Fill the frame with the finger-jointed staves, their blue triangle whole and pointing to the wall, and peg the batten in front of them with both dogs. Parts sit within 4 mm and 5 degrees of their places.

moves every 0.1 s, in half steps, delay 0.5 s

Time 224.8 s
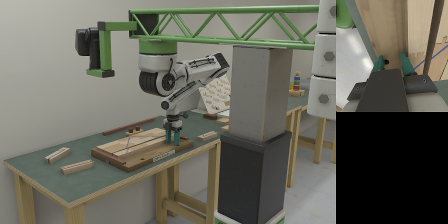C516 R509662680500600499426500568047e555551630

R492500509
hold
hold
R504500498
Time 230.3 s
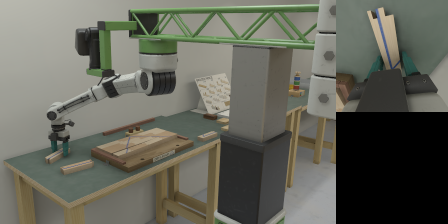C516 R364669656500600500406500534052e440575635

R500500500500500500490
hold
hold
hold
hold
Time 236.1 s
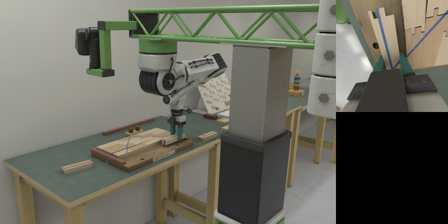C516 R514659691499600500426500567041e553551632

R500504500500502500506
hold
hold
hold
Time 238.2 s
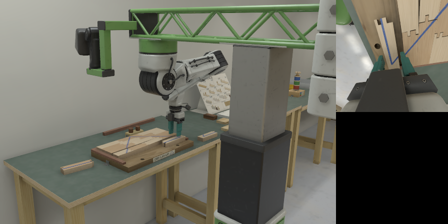C516 R509650688500600500427500568047e553544631

R396500433500506500500e450516536
R396500433500504500500e444520537
R395500430499504502500e437524537
R395500430499506502500
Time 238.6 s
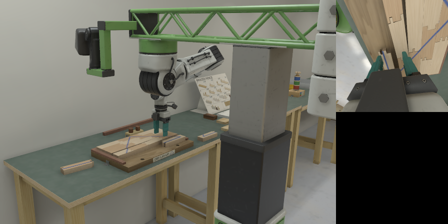C516 R487648674500600500428500570056e547543636

R394498432500506500500
R394500432500506500500
R396500433500506500500e405528533
R397500431500506500500e394526527
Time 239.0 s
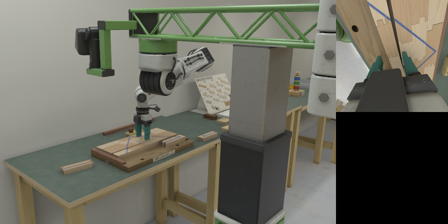C516 R464649659500600500431500572056e535547644

R394500432500504500500e394528520
R394500432499504502500e389530512
R396500433499504502500e389528505
R402502434500504500500e393528498
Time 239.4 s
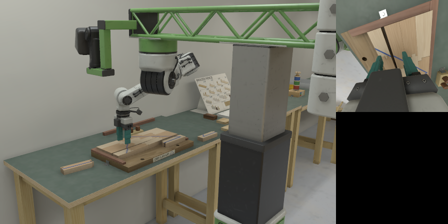C516 R441649644500600500434500576056e516554651

R416506445e401522491
R434514458500502500500
R459518474
R483516490
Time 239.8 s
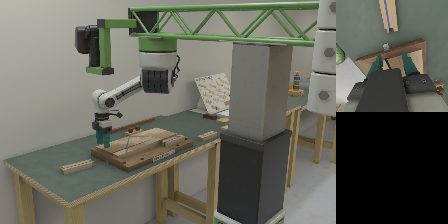C516 R419649630499600500437500578056e492560654

R497512498
hold
hold
R500500500
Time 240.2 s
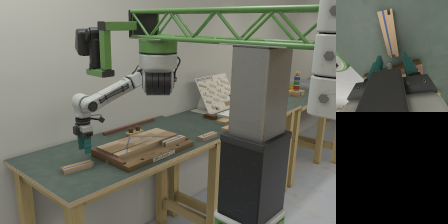C516 R402651619500600500439500579056e475565652

hold
hold
R501522498
R503544499
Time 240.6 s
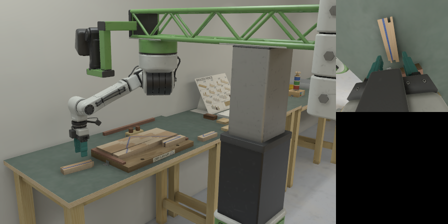C516 R401653618500600500439500579056e475566652

R502556501
R500556500
R501548498
R500536500e494518494
R500518500
hold
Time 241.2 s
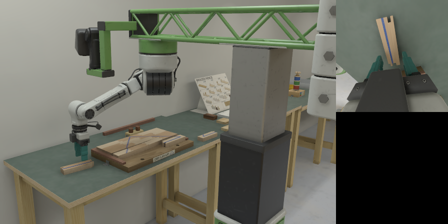C516 R401661619500600500439500579056e474571651

hold
R502500501500500500460
R500500500500500500460
R500500500500500500460
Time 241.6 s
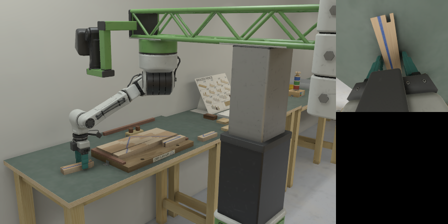C516 R401669618500600500439500579056e473576650

hold
R500498500500500500460
R500498500500500500460
R500498500500500500490
R500498500500500500490
R500498500500500500490
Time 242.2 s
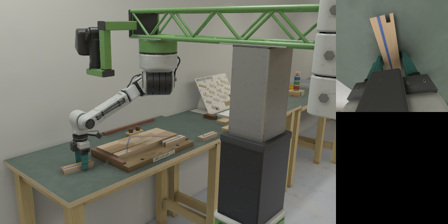C516 R401669618500600500439500579045e473576650

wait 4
R501478498
R503454499
R503432502
R510420506
R537428519e547444515
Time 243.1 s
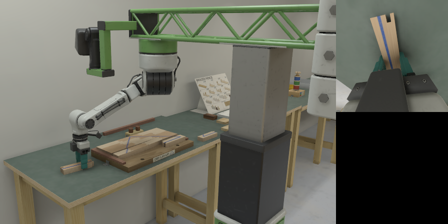C516 R401669618500600500439500579041e473576650

R568448534500498500500e574448515
R591472546498496499500e600460511
R604488553498494499500e611468504
R609496556500494500500e620470495
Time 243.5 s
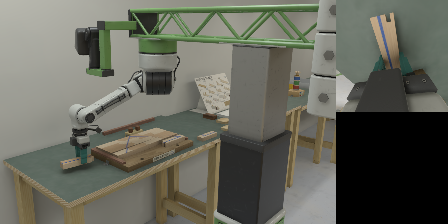C516 R401658619499600500439499579041e476568652

R609498556500494500500e615472488
R610500554500492500500e613468480
R610500554500492500500e608466472
R609496556500494500500
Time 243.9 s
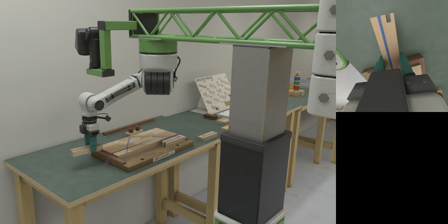C516 R417649626500600500437500578041e496559654

R609500556501494498500
R609500556501492498500
R609500556500492500500
R607500555500494500500e574466452
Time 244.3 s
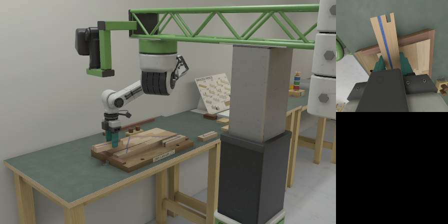C516 R441649638499600500433500574041e521552650

R603504553500496500500e560470456
R584512542500496500500e539484469
R563518532
R536522518
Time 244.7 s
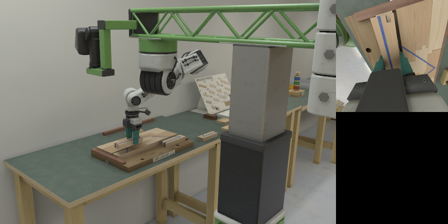C516 R464649650500600500429500570041e540546641

R512520507
R502514501
hold
hold
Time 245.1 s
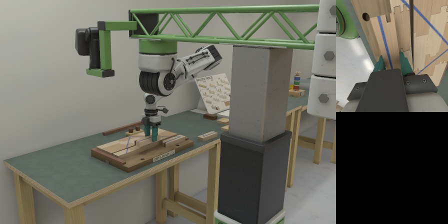C516 R484651660500600499427500568041e550542634

hold
hold
hold
hold
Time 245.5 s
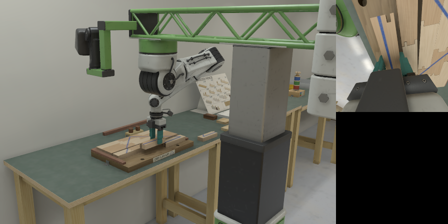C516 R487654662500600500427500568041e550544634

R502500501
R504500505
R508502507
R508502507
R505504503
R502506501
R500508500
R500508500
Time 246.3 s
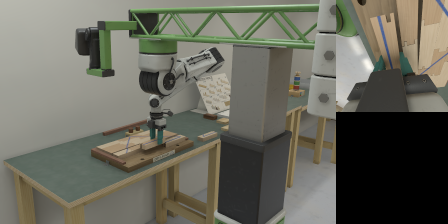C516 R488655663500600500427500568041e550545634

R502508501
R503506502
R502504501
R500504500
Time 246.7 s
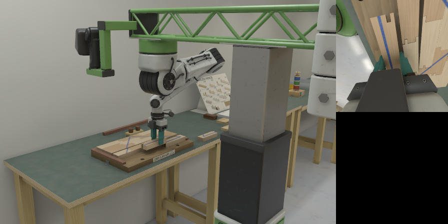C516 R489656663500600500427500568041e551546634

R500506500
R500508500
R500510500
R500510500
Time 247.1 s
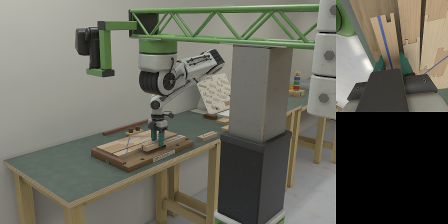C516 R489658664500600500427500568041e551547634

R500510500
R500512500500500500510
R500508500500500500506
hold
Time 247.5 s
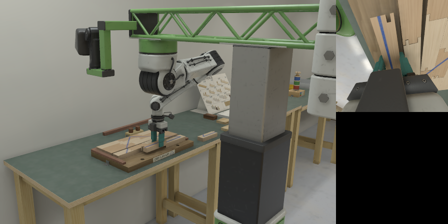C516 R489659664500600500427500568041e550549634

hold
hold
hold
hold
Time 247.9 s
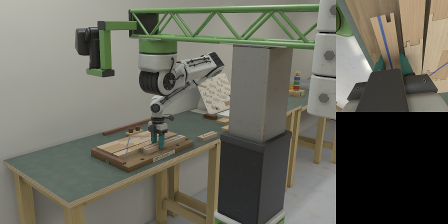C516 R489662664500600500427500568041e550551634

hold
hold
R501478498
R502456501
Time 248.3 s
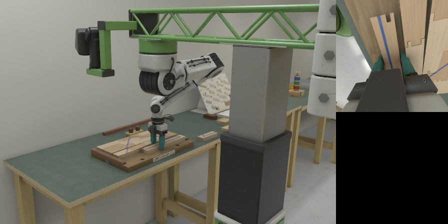C516 R489662664500600500427500568047e550551634

R500440512
R499440525500500500509e488446500
R500464544500504500500
R500494556500506500500
R501516542
R500522521500502500500
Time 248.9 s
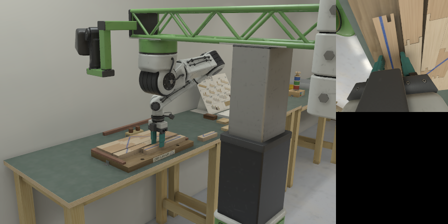C516 R489656664500600500427500568047e551544633

R500516507
hold
hold
hold
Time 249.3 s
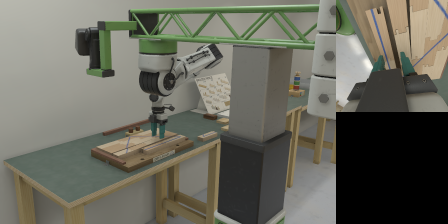C516 R489650673500600500428500570051e547542635

hold
hold
B500499500
B499495500
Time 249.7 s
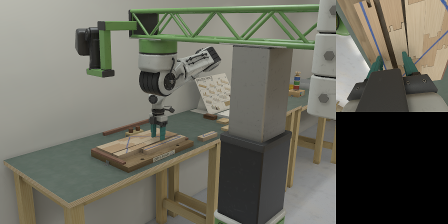C516 R489653675500600500429500570056e547544636

B498488500
B497482500
B496477500
B495472500
B494467500
B493463500
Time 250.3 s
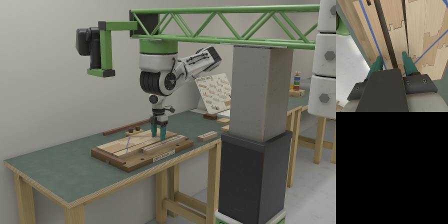C516 R491653676500600500429500570056e549544638

B493460500
B493456500
B492453500
B491452500
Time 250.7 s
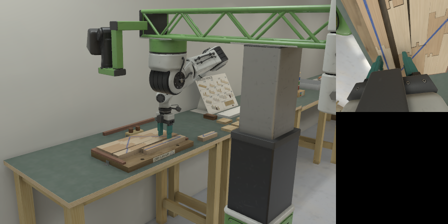C516 R501653684500600500429500570056e559544645

B491451500
B491450500
B491450500
B492452500
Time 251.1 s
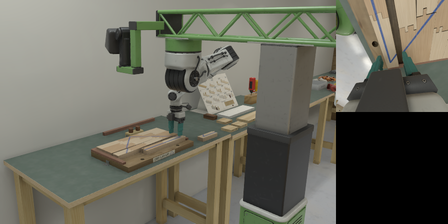C516 R517653696500600500429500570056e575544657

B492454500
B492456500
B493459500
B494463500
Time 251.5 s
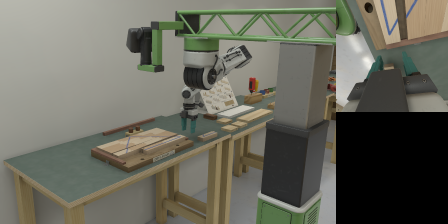C516 R536653709500600500429500570056e594544670

B494468500
B495472500
B496477500
B497483500
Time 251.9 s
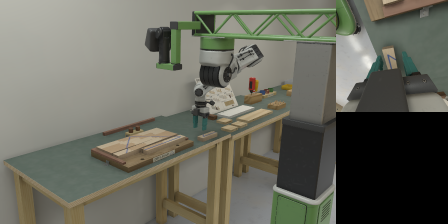C516 R552653720500600500429500570056e610544681

B498489499
B499495499
hold
hold
